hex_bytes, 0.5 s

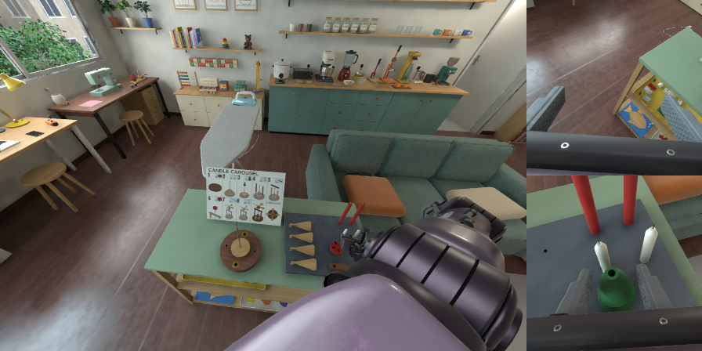R 427 800 413, 22 65 72, 95 0 -30, 50. L -414 526 -154, -45 56 70, 78 -13 61, 110. Base. Head -34 43. Camera 873, 1 69 73, 100 -1 0

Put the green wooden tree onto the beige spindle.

80080081F800800800E96800800800800800800000800800800800800
